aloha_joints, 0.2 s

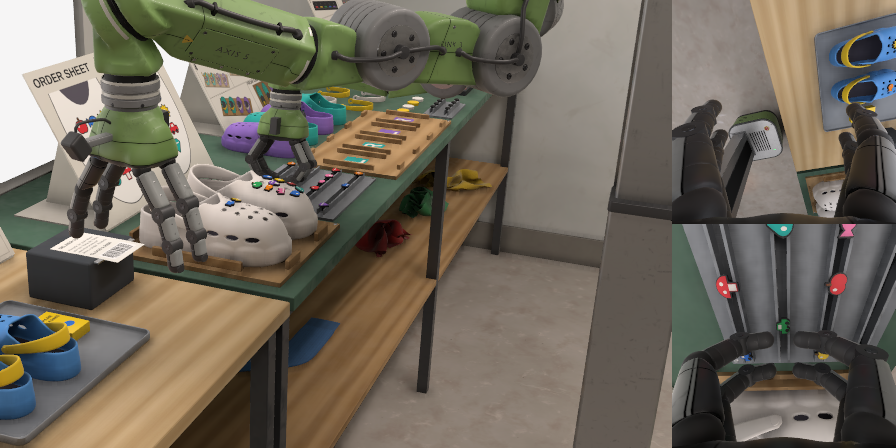R joints 3 12 24 59 149 117 -41, 554 -184 28, 0 14 -99, -100 1 0, 17, tips 18 -16 131, 18 16 130, -18 16 130, -18 -16 130. L joints 50 15 69 23 128 138 -117, 414 594 227, 0 -1 -100, 97 -26 0, 126, tips 18 74 147, 18 -74 147, -18 -74 147, -18 74 147. Torso joints 788. Base. Camera -87 1448 626, 28 -89 -36, -95 -32 4
[0.875, 0.264, 1.210, 0.405, 2.233, 2.404, -2.051, 1.00, 0.018, 0.074, 0.147, 0.018, -0.074, 0.147, -0.018, -0.074, 0.147, -0.018, 0.074, 0.147, 0.047, 0.214, 0.420, 1.027, 2.595, 2.046, -0.708, 0.13, 0.018, -0.016, 0.131, 0.018, 0.016, 0.130, -0.018, 0.016, 0.130, -0.018, -0.016, 0.130, 0.788, 0.000, 0.000, 0.000]

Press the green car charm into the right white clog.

[0.875, 0.264, 1.210, 0.405, 2.233, 2.403, -2.051, 1.00, 0.018, 0.074, 0.147, 0.018, -0.074, 0.147, -0.018, -0.074, 0.147, -0.018, 0.074, 0.147, 0.046, 0.224, 0.389, 1.013, 2.622, 1.993, -0.683, 0.14, 0.018, -0.016, 0.131, 0.018, 0.017, 0.130, -0.018, 0.016, 0.130, -0.018, -0.016, 0.130, 0.788, 0.000, 0.000, 0.000]
